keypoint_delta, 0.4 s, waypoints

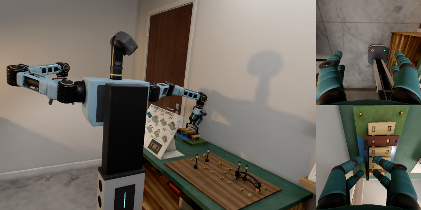R 336 426 1679, -10 98 17, -84 0 -54, 20, tips 19 -18 131, 19 18 131, -19 18 131, -19 -18 131. L -597 288 1369, 0 100 0, 86 0 51, 112, tips 19 66 131, 19 -66 131, -19 -66 131, -19 66 131. Base. Camera 567, 2 18 98, 100 -9 0

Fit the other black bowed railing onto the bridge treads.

R527473351497500495505500499t500500500i500500500m500500500r500499500 L500500499500500501500500501 B500500500
